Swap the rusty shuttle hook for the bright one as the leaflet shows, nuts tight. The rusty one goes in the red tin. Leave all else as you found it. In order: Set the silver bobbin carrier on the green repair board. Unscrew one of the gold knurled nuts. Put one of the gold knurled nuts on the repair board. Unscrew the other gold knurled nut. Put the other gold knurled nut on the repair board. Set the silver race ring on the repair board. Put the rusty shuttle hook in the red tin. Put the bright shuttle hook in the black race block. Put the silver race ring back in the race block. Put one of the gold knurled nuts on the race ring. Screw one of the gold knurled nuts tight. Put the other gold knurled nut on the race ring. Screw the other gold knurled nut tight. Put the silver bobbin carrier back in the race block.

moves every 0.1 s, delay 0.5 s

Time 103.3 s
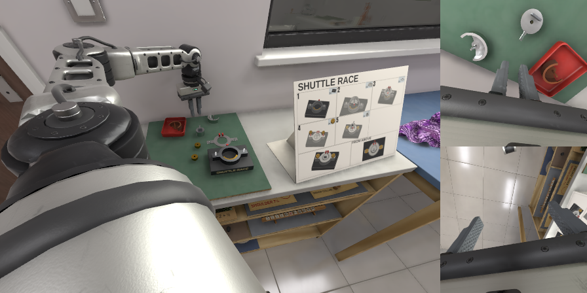C545 R574523244500600500442500582110e588482174 L477598397500600500409500459018e432533341 E555545

hold
hold
L500507501
L500513501
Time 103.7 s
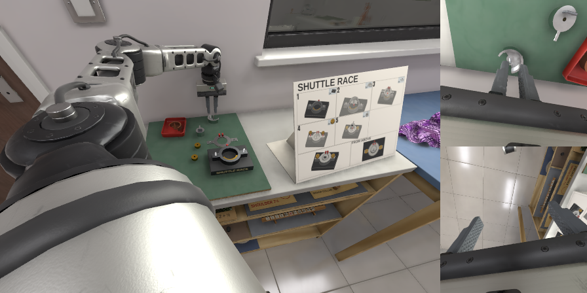C545 R574524244500600500442500582110e588482174 L492600402500600500401500488018e447533347 E555545

L500514500
L500511500
L500506500
L499502500500500500482
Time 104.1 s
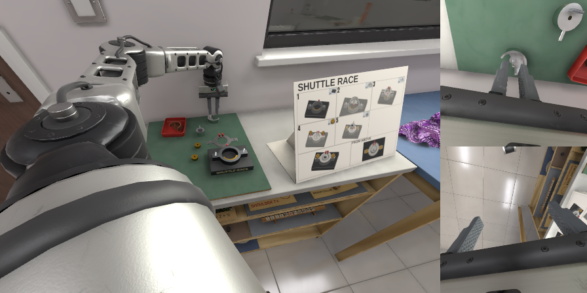C545 R574523244500600500442500582110e588482174 L492601402500600500401500488018e447533347 E555545

hold
L500500500
hold
L500498500
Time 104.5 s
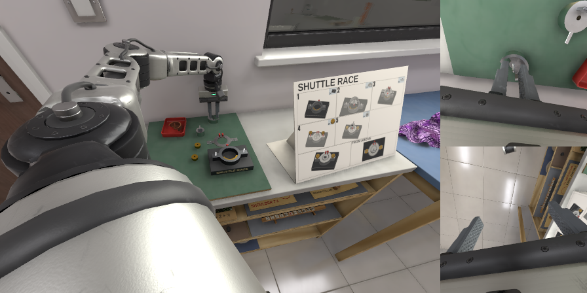C545 R574523244500600500442500582110e588482174 L492606402500600500401500488018e448535347 E555545

L500489500
L500478500
L500471500
L501468498499496500500
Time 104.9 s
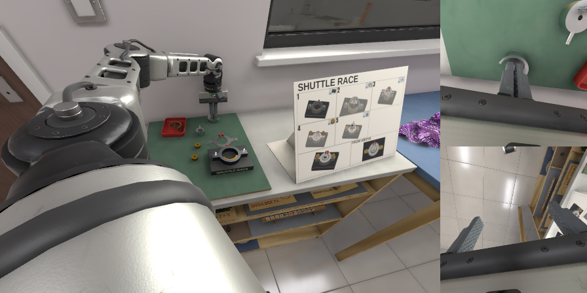C545 R574523244500600500442500582110e588482174 L492606402500600500401500488003e448535347 E555545

L502470491499482500500
L504474484500467500500
L505484479500457500500
L505493477500452500500
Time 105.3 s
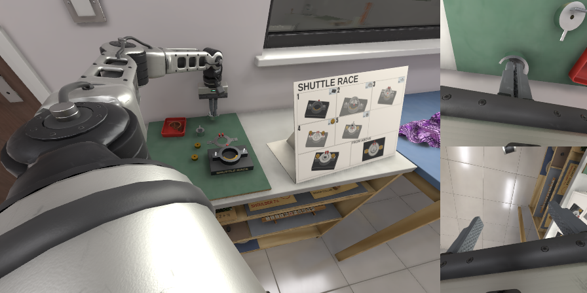C545 R574523244500600500442500582110e588482174 L492600402500600500401500488003e447534347 E555545

L506498475500450500500
L506500475499450500500
L506500475499449500500
L506500475500449500500
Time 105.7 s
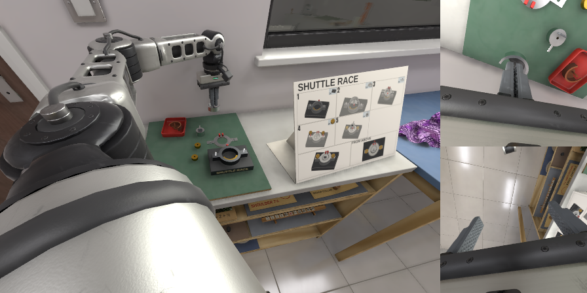C545 R574523244500600500442500582110e588482174 L493588397500600500411500455003e443531346 E555545

L506500475500449500500
L506500476500449500500
L505500476500450500500
L505500476500450500500
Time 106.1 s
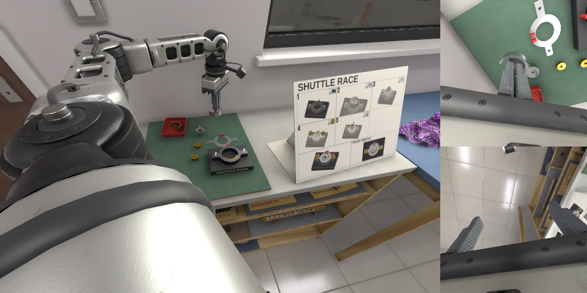C545 R574523244500600500442500582110e588482174 L496587385500600500474500403003e437531344 E555545

L506500475499449500500
L506500475499449500500
L506500476500449500500
L506500476500449500500
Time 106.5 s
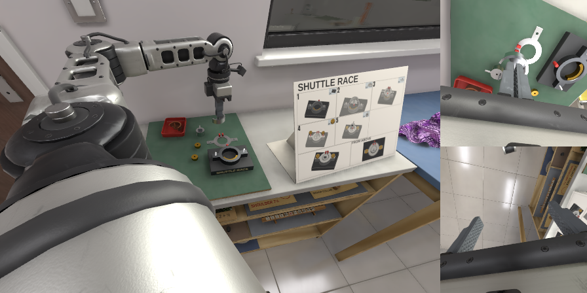C545 R574523244500600500442500582110e588482174 L498587376500600500540501408003e435532342 E555545

L506500475500449500500
L506500475500449500500
L506500476500450500500
L506501476499450500500
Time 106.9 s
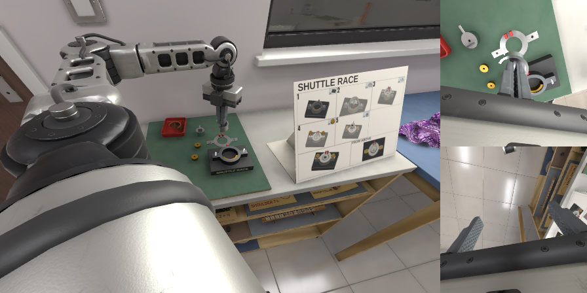C545 R574523244500600500442500582110e588482174 L501587364500600500595500470003e433532341 E555545

L506505475499449500500
L506510477500452500500
L504515484500467500500
L502517492500484499500
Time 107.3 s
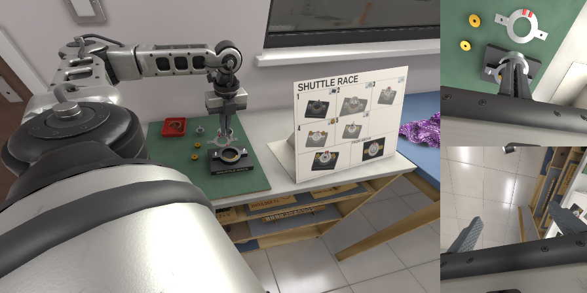C545 R574523244500600500442500582110e588482174 L504587354500600500593500536003e433532341 E555545

L500512497500494500500
hold
hold
hold
